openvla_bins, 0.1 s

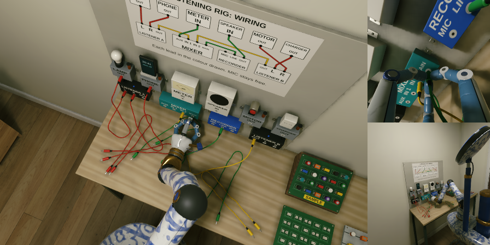R 30 -11 1271, 37 -83 41, -4 43 90, 9, tips 0 -13 132, 11 6 132, -11 6 132. Base. Camera 1282, 1 -38 -93

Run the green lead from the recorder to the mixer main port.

128 128 128 128 128 128 0 128 133 124 122 125 121 133 125 121 128 128 128
